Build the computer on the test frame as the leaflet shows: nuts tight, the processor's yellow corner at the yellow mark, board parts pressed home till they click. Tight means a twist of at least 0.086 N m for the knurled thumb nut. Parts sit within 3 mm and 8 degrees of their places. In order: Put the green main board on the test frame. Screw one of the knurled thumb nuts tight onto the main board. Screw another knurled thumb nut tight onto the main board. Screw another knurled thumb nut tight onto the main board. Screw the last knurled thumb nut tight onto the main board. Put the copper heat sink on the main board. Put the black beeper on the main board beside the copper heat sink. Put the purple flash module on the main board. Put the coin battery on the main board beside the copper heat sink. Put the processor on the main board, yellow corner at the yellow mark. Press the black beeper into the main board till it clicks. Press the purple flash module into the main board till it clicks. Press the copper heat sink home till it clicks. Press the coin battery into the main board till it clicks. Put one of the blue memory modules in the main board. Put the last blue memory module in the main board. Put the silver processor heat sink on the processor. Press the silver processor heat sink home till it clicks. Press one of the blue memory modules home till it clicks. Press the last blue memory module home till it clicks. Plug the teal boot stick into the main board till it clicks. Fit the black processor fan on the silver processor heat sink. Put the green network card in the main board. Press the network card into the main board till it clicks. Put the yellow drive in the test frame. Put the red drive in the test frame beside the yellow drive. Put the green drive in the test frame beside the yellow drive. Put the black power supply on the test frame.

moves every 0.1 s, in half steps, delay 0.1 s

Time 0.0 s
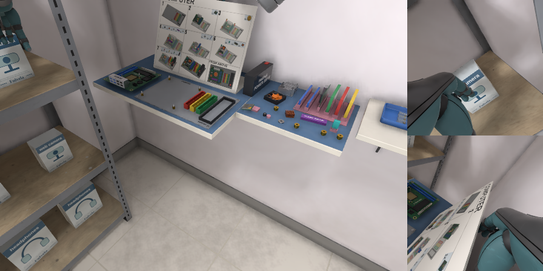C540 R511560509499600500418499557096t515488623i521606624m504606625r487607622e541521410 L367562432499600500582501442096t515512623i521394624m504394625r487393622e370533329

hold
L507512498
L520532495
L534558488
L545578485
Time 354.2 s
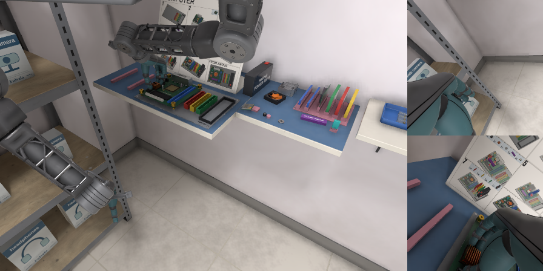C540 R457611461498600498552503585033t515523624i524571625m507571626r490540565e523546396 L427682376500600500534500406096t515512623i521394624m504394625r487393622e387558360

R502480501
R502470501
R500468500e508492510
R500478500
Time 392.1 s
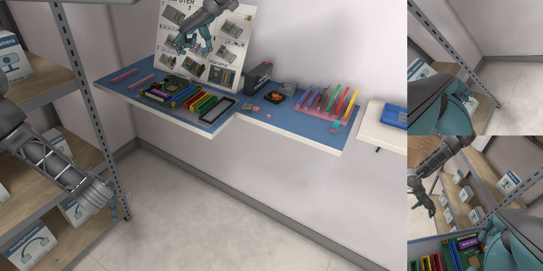C540 R500575439500600505402501478029t516516607i516577608m506544574r490540566e585491390 L427682376500600500534500406096t515512623i521394624m504394625r487393622e387558360

R597542476502438501500
R600562481500438500500e499516496
R603580486501438498500e491518510
R602590490502440499500e485524517
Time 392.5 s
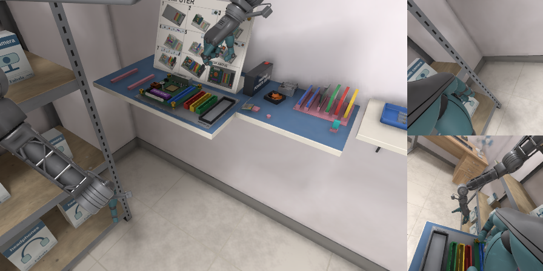C540 R520585434496600505422500438029t516516607i516577608m506544574r490540566e585494388 L427682376500600500534500406096t515512623i521394624m504394625r487393622e387558360

R595594492502446501500e480532522
R582592495502452501500e477534523
R559584497502464501500
R535572499501478498500
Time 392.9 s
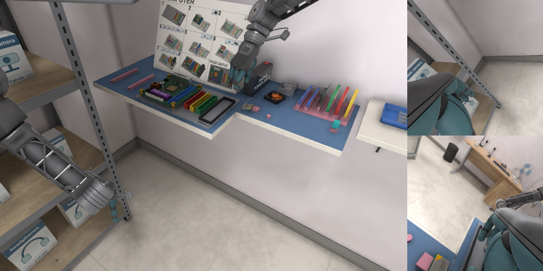C540 R538604433493600505450501414029t516516607i516577608m506544574r490540566e581501393 L427682376500600500534500406096t515512623i521394624m504394625r487393622e387558360

R517552498501490498500
R504532501
R500514500
R500504500
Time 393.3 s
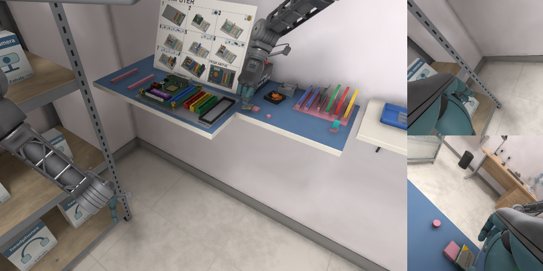C540 R541613432493600505456501410029t516516607i516577608m506544574r490540566e578506394 L427682376500600500534500406096t515512623i521394624m504394625r487393622e387558360

hold
hold
R499512502498500501500
R502524501497500503500
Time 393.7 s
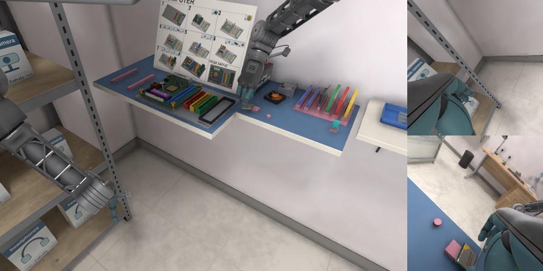C540 R542614432493600504456501410029t516516607i516577608m506544574r490540566e578506395 L427682376500600500534500406096t515512623i521394624m504394625r487393622e387558360

R500530500
R500526500
R500516500
hold
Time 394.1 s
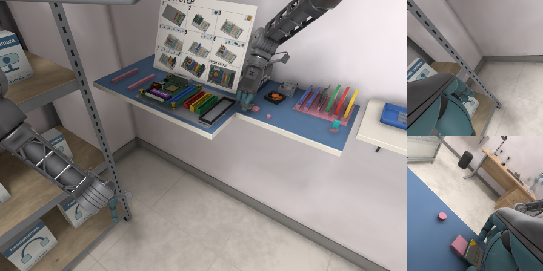C540 R542619432492600504456500410029t516516607i516577608m506544574r490540566e575510396 L427682376500600500534500406096t515512623i521394624m504394625r487393622e387558360

hold
R500500500t501505500i501495500
hold
Ri501495500
Rt500503500i500495500
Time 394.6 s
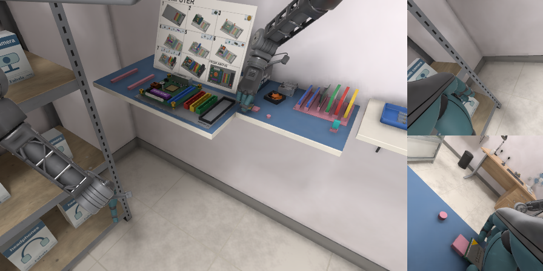C540 R542620432492600504456500410023t517520607i517573608m506544574r490540566e575510396 L427682376500600500534500406096t515512623i521394624m504394625r487393622e387558360

Ri500495500
Ri500495500
Rt500499499i500499499
Rt500500499i500498499m500500499
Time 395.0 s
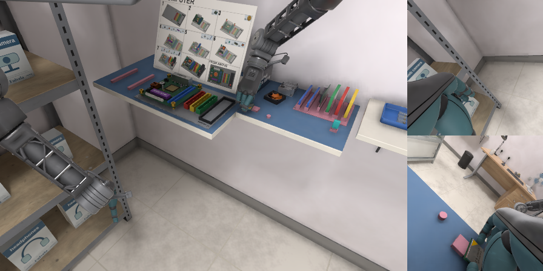C540 R542620432492600504456500410020t516522607i517569608m506544574r490540566e575510396 L427682376500600500534500406096t515512623i521394624m504394625r487393622e387558360

Rt500502498i500497498m501500497r500500497
hold
Rt501504499i501495499m500500497r500500497
R500494500m500500497r500500497
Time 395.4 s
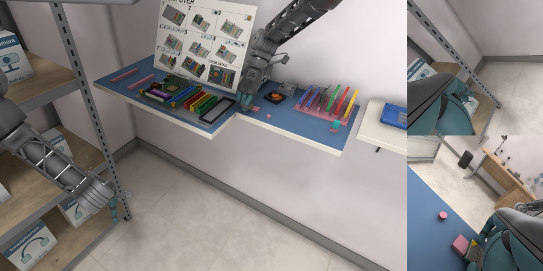C540 R542620432492600504456500410020t516522606i517569608m507544571r490540563e575510396 L427682376500600500534500406096t515512623i521394624m504394625r487393622e387558360

R500490500t500503499m500500497
R499484502m500500497r500500497
R500482500e506486502
R500476500m500500497r500501498e508484502
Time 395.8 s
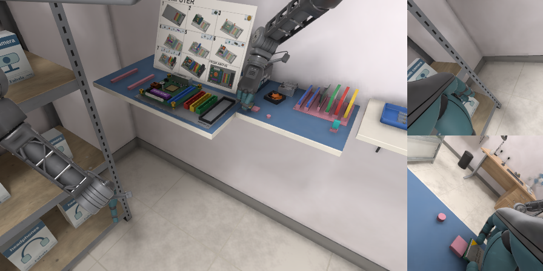C540 R541617433492600504456500410019t517522607i517569608m506544568r490540560e576508395 L427682376500600500534500406096t515512623i521394624m504394625r487393622e387558360

R500474500
R500482500
Rm500501499r500501499
hold
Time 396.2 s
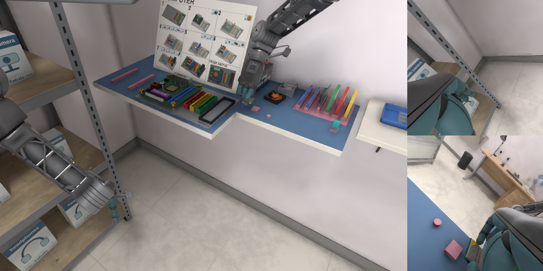C540 R541613432492600504456500410019t517522607i517569609m506544565r490541558e578505395 L427682376500600500534500406096t515512623i521394624m504394625r487393622e387558360

hold
R502494501
R498486499498502499500
R488474499499508502500
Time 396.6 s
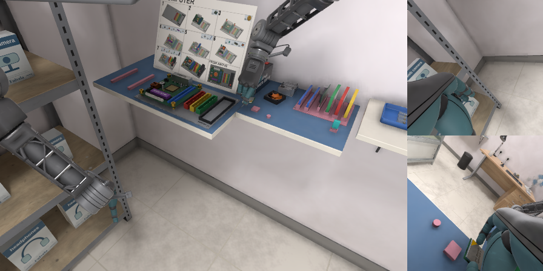C540 R541612432492600503455500411020t517522607i517569609m506545565r490542558e578505395 L427682376500600500534500406096t515512623i521394624m504394625r487393622e387558360

R471466499501516502500
R447470496501530502500
R422480498501544504500e512494485
R399490498502556507500e508502486
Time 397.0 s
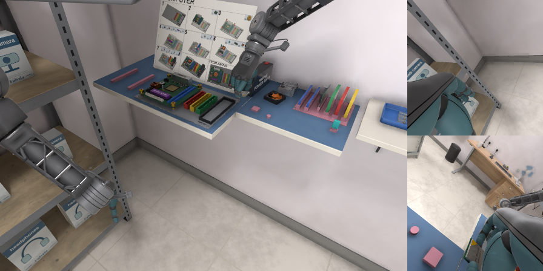C540 R531606432491599506438499422020t517522607i517569609m506545565r490542558e581503391 L427682376500600500534500406096t515512623i521394624m504394625r487393622e387558360

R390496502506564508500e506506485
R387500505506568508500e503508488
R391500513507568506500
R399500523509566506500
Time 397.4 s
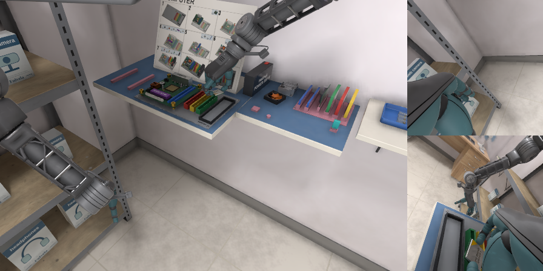C540 R508606434492599514409499458020t517522607i517569609m506545565r490542558e582504390 L427682376500600500534500406096t515512623i521394624m504394625r487393622e387558360

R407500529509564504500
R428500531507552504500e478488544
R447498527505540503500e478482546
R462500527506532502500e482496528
